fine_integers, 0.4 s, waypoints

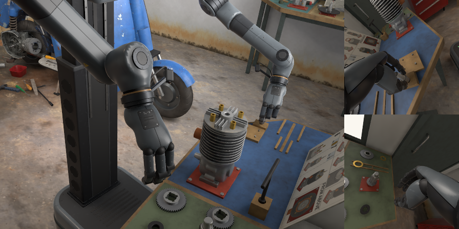R 557 -338 262, -1 0 -100, 94 -34 -1, 28, tips 17 24 124, 26 69 125, 6 69 125, -15 69 121. L 493 348 43, -1 -1 -100, -40 92 0, 6, tips 16 -31 123, 25 -62 124, 6 -45 64, -13 -42 57. Base. Camera 910 -750 755, -52 66 -55, 75 66 9
55676,-33811,26238,-25670,-17961,129,2817,1682,2436,12380,2552,6906,12506,560,6899,12471,-1453,6871,12078,49340,34804,4333,6433,-30642,80,580,1610,-3118,12296,2488,-6207,12413,560,-4488,6362,-1349,-4227,5714,0,0,0

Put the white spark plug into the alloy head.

55675,-33814,26273,-25670,-17961,125,2800,1673,2446,12380,2522,6895,12430,560,6892,12474,-1466,6886,12083,49391,34086,11143,9005,-30069,54,0,1784,-4204,12045,2391,-5136,12032,560,-4490,6354,-1328,-4152,5780,-9,0,-1
